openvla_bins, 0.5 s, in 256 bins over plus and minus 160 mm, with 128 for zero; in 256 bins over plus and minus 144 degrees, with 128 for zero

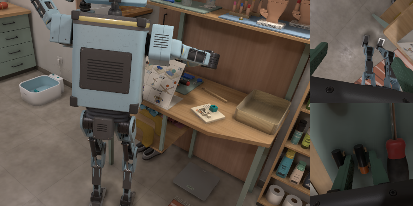R 153 -139 1913, -8 85 53, 60 -38 71, 27. L -441 -473 1719, -8 85 53, 99 12 -4, 110. Base. Camera 900, 8 -85 -53

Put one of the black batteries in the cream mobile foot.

128 124 126 128 128 128 53 128 128 128 128 128 128 255 128 128 128
